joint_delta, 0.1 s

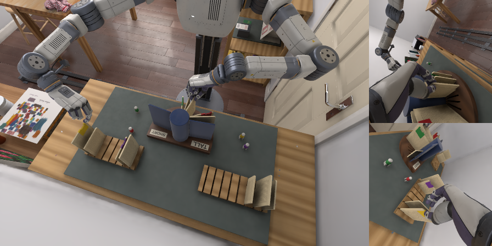R joints 80 46 -69 51 114 -75 -97, 697 -353 1062, 38 1 -92, 1 100 1, 16, tips 14 31 124, 24 62 125, 7 62 125, -10 40 66, -21 40 59. L joints 72 46 -75 117 88 -53 -43, 474 42 1040, 35 -14 -92, 22 97 -6, 0, tips 15 -39 124, 23 -53 126, 7 -54 125, -11 -43 56, -22 -42 51. Torso joints 756. Base. Camera 910 128 1678, -43 -13 -89, -27 96 -1

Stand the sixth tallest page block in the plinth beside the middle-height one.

R489474507442510491465501t500500500i500500500m500500500r500500500l500500500 L495502495503487509498500t501484494i498508497m499508496r500500500l500500500 B500500500
